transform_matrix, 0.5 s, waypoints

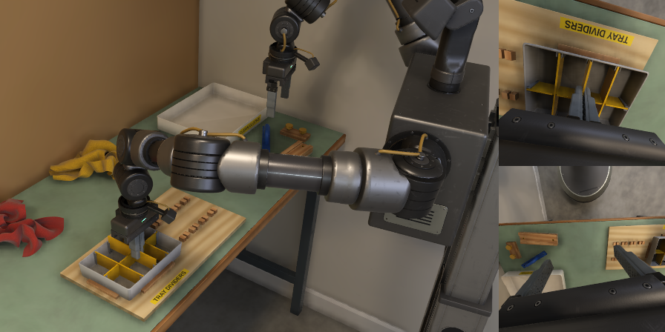R 436 -129 308, 0 0 -100, 0 100 0, 110. L 626 287 64, 0 0 -100, 19 98 0, 2. Camera 79 1191 990, 26 -80 -54, -94 -34 6
right matrix: -1.000 0.000 0.000 0.436 0.000 1.000 0.000 -0.129 0.000 0.000 -1.000 0.308; gripper: 0.110
left matrix: -0.982 0.190 -0.002 0.626 0.190 0.982 -0.004 0.287 0.001 -0.004 -1.000 0.064; gripper: 0.002

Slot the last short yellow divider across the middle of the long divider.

left matrix: -0.982 0.191 -0.001 0.626 0.191 0.982 -0.004 0.288 0.000 -0.004 -1.000 0.051; gripper: 0.000
